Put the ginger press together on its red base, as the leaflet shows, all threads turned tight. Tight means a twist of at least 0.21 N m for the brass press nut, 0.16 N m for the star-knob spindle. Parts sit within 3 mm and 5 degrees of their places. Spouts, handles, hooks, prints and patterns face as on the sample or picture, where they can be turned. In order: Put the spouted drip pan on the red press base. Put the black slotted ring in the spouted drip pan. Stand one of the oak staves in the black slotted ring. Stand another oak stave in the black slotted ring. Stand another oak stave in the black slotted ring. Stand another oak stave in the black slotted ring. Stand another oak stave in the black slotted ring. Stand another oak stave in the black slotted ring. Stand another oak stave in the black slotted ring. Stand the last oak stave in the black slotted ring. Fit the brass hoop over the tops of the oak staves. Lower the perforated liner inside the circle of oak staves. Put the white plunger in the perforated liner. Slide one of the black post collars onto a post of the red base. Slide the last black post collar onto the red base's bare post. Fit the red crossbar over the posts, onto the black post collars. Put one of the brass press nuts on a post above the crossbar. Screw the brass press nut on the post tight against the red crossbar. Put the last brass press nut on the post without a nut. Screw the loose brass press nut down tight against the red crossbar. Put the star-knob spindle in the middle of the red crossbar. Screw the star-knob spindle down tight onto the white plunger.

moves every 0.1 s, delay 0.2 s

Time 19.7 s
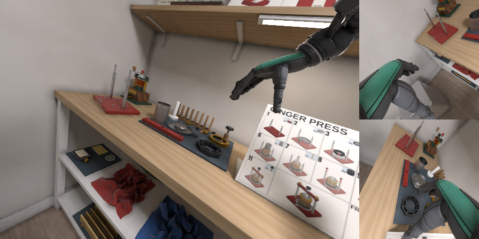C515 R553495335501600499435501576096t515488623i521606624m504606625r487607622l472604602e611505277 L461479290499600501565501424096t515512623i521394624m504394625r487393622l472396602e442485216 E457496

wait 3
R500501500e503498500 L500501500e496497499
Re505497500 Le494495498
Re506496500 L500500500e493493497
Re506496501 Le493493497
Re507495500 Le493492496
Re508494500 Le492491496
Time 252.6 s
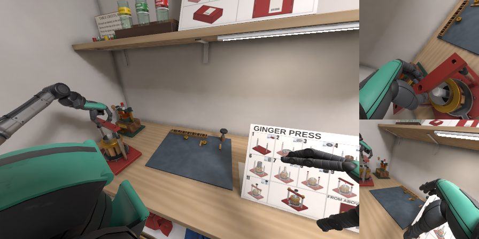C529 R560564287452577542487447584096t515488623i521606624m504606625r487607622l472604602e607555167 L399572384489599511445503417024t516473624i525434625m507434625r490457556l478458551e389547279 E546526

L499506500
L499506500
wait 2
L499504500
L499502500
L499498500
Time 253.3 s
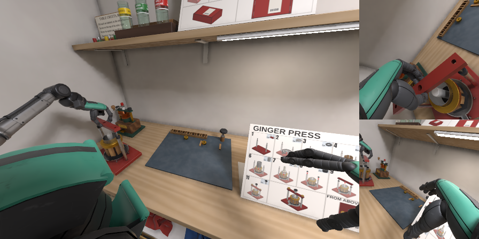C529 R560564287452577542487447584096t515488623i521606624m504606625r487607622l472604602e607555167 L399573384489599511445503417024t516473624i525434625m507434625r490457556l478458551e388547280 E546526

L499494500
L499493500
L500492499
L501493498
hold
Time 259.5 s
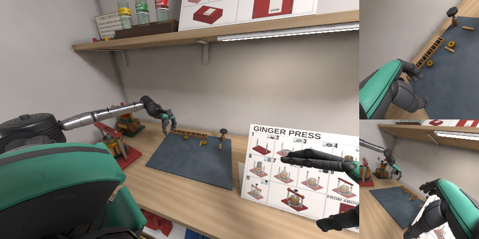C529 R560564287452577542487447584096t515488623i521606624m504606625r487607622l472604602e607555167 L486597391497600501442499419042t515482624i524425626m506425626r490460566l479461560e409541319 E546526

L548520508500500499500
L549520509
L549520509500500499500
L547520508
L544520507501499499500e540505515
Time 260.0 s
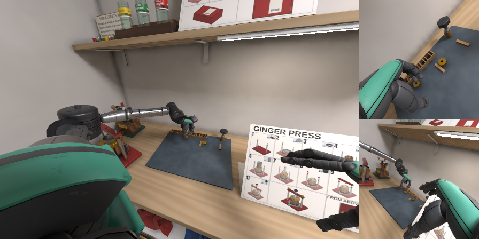C529 R560564287452577542487447584096t515488623i521606624m504606625r487607622l472604602e607555167 L512608395498600500442499418042t515482624i524425626m506425626r490460566l479461560e429543333 E546526

L537519506501499499500e536504511
L528516505500500499500
L517512503500500499500
L508509501
L503504501
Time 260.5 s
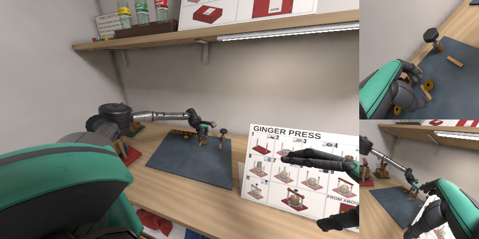C529 R560564287452577542487447584096t515488623i521606624m504606625r487607622l472604602e607555167 L531619398499600499442499418042t515482624i524425626m506425626r490460566l479461560e447546339 E546526

hold
hold
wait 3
L499500500
L499500501
hold
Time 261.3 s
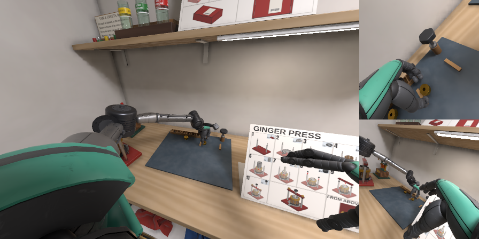C529 R560564287452577542487447584096t515488623i521606624m504606625r487607622l472604602e607555167 L533620399500600500443500418042t515482624i524425626m506425626r490460566l479461560e448547339 E546526

hold
hold
L499502500
L499505500
L499510500500500499500
L499512500
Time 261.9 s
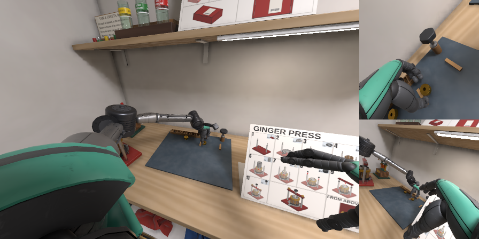C529 R560564287452577542487447584096t515488623i521606624m504606625r487607622l472604602e607555167 L532621399500600500443500418042t515482624i524425626m506425626r490460566l479461560e448547339 E546526

L500510500
L500507500
hold
hold
Lt500497500i500503500m500503500
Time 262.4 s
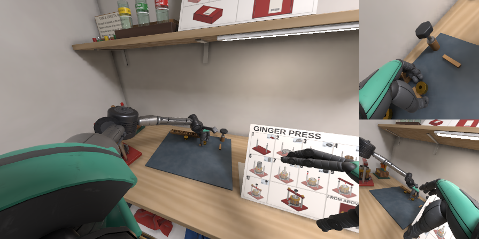C529 R560564287452577542487447584096t515488623i521606624m504606625r487607622l472604602e607555167 L532626399501600500443500418042t515482624i524425626m506425626r490460566l479461560e449549339 E546526

Lt500491500i500509500m500509500
Lt500497500i500502500m500502500
Lt501489498i500505499m500505498r500500498l500499499
Lt500498500i500504500m500504500r499500500l501500500
Lt500497500m500505500
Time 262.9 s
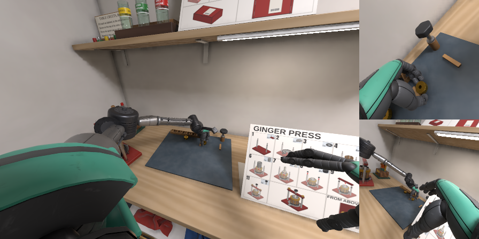C529 R560564287452577542487447584096t515488623i521606624m504606625r487607622l472604602e607555167 L532626399501600500443500418031t515475624i524430625m506430625r490460566l479461559e449549339 E546526

Lt500504501i500504500m500504501r500500501l500500501
Lt501493498m500502499r500500499l500500499
Lt502482495i499506498m500505497r500500497l500500498
Lt502474492i499508497m499508496r500500497l501500497
Lt502478492i498510496r500500497
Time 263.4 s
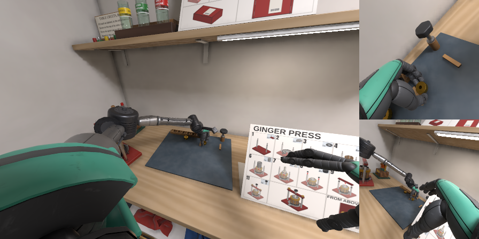C529 R560564287452577542487447584096t515488623i521606624m504606625r487607622l472604602e607555167 L532626399501600500443500418023t516472624i524434626m506434625r490460565l479461559e449549339 E546526

L500497499t502478492i498514496m499511496r500500497l501499497
L499493499
L494488498t501479493r500500497l500500498
L488484496500499500500r500499497l500500498
L478480493t501481494i498512497m501509497l500500498
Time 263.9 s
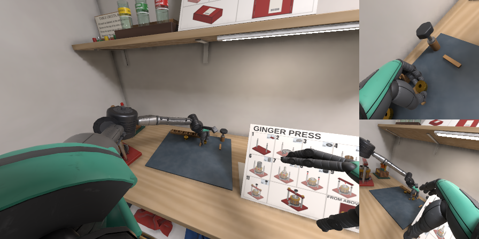C529 R560564287452577542487447584096t515488623i521606624m504606625r487607622l472604602e607555167 L531624399501600500443500418021t516470623i524434625m505435624r490460561l479460555e447548339 E546526

L469478491500498500500t501483495i499511497m501508498r500499498l500499498
L461477488500497500500t501485496i499510497m500507498r500499498l500499498
L456477486500497501500t501486496i499509497m500506498
L453477486500497501500t501488497i499507498m500505498r500499499l500499499
L453477486499497500500t500489497i499506498m500504498r500499499l500499499
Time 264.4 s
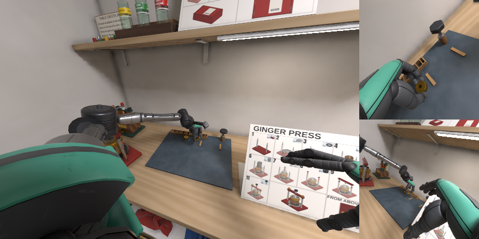C529 R560564287452577542487447584096t515488623i521606624m504606625r487607622l472604602e607555167 L515612394501600501446501416021t515471624i524434625m506435625r490459557l478459552e428544333 E546526

L453477487499497500500t500490497
L453478487499497500500i499506499m500503499r499499499
L452478487499497501500t501488497m500505499e465498469
L452478487499497501500t502485496i498508498m500506498e467501466
L452478487499497500500i498509497r500499500e471503464
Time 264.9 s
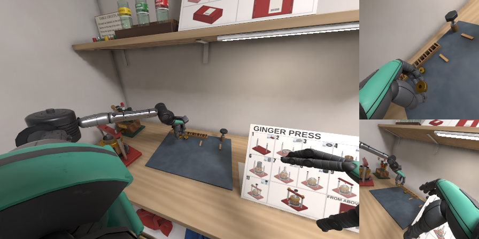C529 R560564287452577542487447584096t515488623i521606624m504606625r487607622l472604602e607555167 L490600387501600501451501413022t515471624i524434626m506434625r490458556l478458551e408540318 E546526

L453477488500497500500
L452478488500497501500t501487496i499508498
L452477488499497501500
L453477487499497500500e483504463
L453477487499497500500
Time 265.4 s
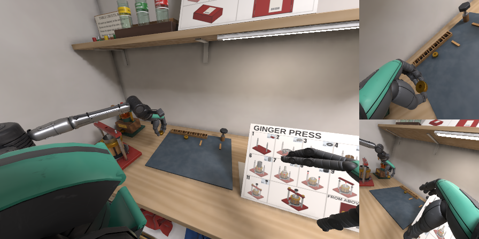C529 R560563287452577542487447584096t515488623i521606624m504606625r487607622l472604602e607555167 L465588381500600501457501410022t515471624i524434625m506435625r490457556l478458551e394541298 E546526

L453478488499497500500
L453478488499497500500
L453477488500497500500e494505471
L454478488500497500500e496506474
L456480488500497500500e497504476
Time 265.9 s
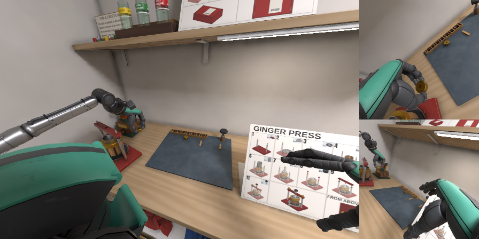C529 R560564287452577542487447584096t515488623i521606624m504606625r487607622l472604602e607555167 L440577374500600501462501407022t515471624i524434625m506435625r490457556l478458551e389543280 E546526

L460484489499497500500e498503480
L468489492
L477495495500499501500
L487500498500499501500
L495503499
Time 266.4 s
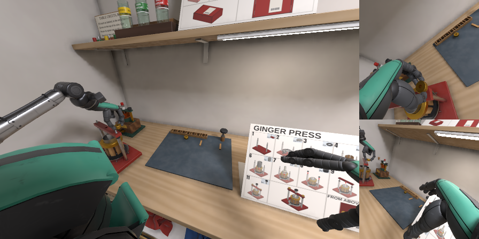C529 R560564287452577542487447584096t515488623i521606624m504606625r487607622l472604602e607555167 L421569369500600501466500406022t515471624i524434625m506435625r490457556l478458551e388545270 E546526

hold
hold
hold
L500501500501500500500
L499503500501500499500
L499504500502500498500
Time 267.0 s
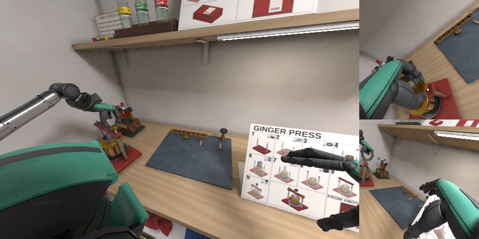C529 R560564287452577542487447584096t515488623i521606624m504606625r487607622l472604602e607555167 L419570369500600501467501406022t515471624i524434625m506435625r490457556l478458551e388545269 E546526

L499505500
L499505500
L499505500
L500505500
L500505500
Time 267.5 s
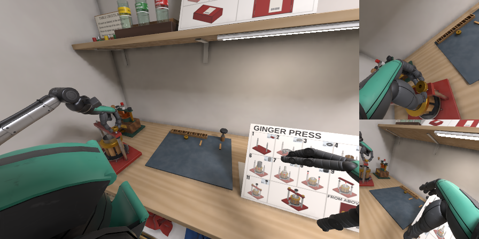C529 R560564287452577542487447584096t515488623i521606624m504606625r487607622l472604602e607555167 L419573369501600503467503406022t515471624i524434625m506435625r490457556l478458551e388547268 E546526

L500503500
L500501500t502486496m500505498
L500501500
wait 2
L500501500500510500500
L500501500501522500500
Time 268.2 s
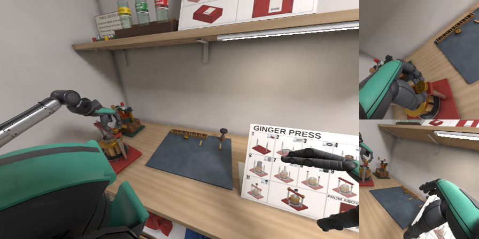C529 R560564287452577542487447584096t515488623i521606624m504606625r487607622l472604602e607555167 L419575369501600503467503406022t515471624i524434625m506435625r490457556l478458551e388547267 E546526

L500501500500533500500e502510518
L500501500500541500500t501485496i499509498
L501501501500545500500
L501501501500546500500
L501501501500546500500
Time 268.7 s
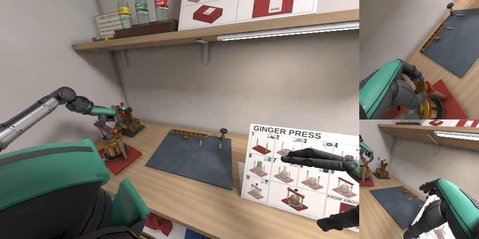C529 R560564287452577542487447584096t515488623i521606624m504606625r487607622l472604602e607555167 L419575370502600502425503434022t516471624i524434626m506435625r490457556l478458551e389550278 E546526

L501501501500546500500e512495543
L501501500499545501500
Re500500499 L501500500499544501500t501487496m500504499e515482538
L501500500500538501500i499508497e513478531
L501501500500528500500t501490497i499506498m500503499e510479520
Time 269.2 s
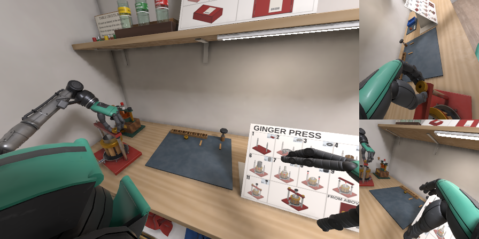C529 R560564287452577542487447584096t515488623i521606624m504606625r487607622l472604602e607555167 L419575370502600500401502510022t516471624i524434626m506435625r490457556l478458551e395545299 E546526

L501501500500515500500t500497499i500502499m500501499
L500501500500503501500t499500500i500499500m500499500
L500500499500490502500t500501500i500498500m500498500e494493488
L500499498501478503500t500501500i500498500m500497500
L500499498501465502500t501502500i500497500m500497500
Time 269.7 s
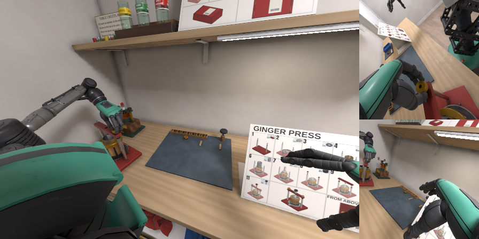C529 R560564287452577542487447584096t515488623i521606624m504606625r487607622l472604602e607555167 L419576370501600499409501541024t515473624i524433625m506434625r490457556l478458551e396539302 E546526

L500499498501456500500t501504500i500495500m500495500r500501501l500501501
L500499499501451499500t500505500r500500503
L500499499501450500500t499503500i500498500r500501504l501502505e488503454
L501500499500450500500r500503504l501501503
L501500500501450499500r500502506l501501506
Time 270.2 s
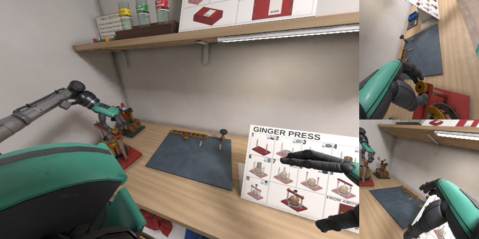C528 R561564287452577542487447584096t515488623i521606624m504606625r487607622l472604602e607555167 L419576370498600500404499471034t516477624i524428625m506429625r490457558l478459552e389539282 E546526

L501498500501451499500r500500504
L500499499501451500500r500499504l501501504e501473470
L501499499501452500500r500500502l500500502
L502499500501453499500e505471489
L501500501500452499500r500501501e503487504
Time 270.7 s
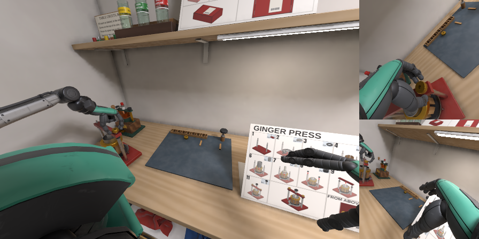C529 R560564287452577542487447584096t515488623i521606624m504606625r487607622l472604602e607555167 L419575369499600500463499407035t515478624i524428625m506428625r490459565l479461559e389527266 E546526

L501500501500451499500e502493514
L500500501501450500500
L500500501500450500500t500499500i500502500m500501500e505488534
L500499501500450500500t500496500i500505500m500504500
L500500501500451500500
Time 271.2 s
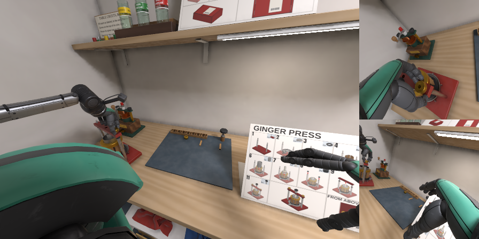C529 R560564287452577542487447584096t515488623i521606624m504606625r487607622l472604602e607555167 L420575369500600501547501412035t515478624i524428625m506428625r490460566l478461560e391520273 E546526

R500500500 L500501500499458500500i500505500m500504500
L500500500499469500500t500497500i500504500m500504500
L500500500499491500500
L500500499499514500500t500500501i500499500
L500499498500532500500t501492498i499504499m500503499r500500499l501500499
